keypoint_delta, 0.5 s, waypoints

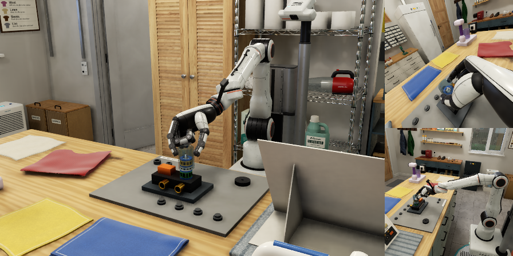R -29 424 1166, -8 64 -77, -99 0 11, 27, tips 22 33 176, 22 100 178, 9 64 89, -14 60 80, -31 59 72. Base. Camera 578, -1 29 96, 100 2 0

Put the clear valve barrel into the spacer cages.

R501533500484501502515501499t500509498i501490498m500499500r500500499l501500501
